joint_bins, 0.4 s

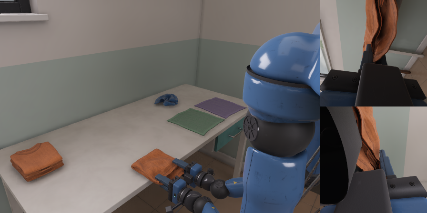R joints -37 -12 89 -107 -39 21, 511 -59 816, 100 0 0, 0 0 100, 28. L joints -38 -11 86 -108 -40 23, 511 55 805, 100 0 0, 0 0 -100, 10. Torso joints 622. Base. Camera -14 640 1484, 61 -68 -40, -74 -68 2

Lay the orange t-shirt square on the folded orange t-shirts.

128 129 126 126 128 131 25 128 128 128 128 128 128 14 128 128 128 128
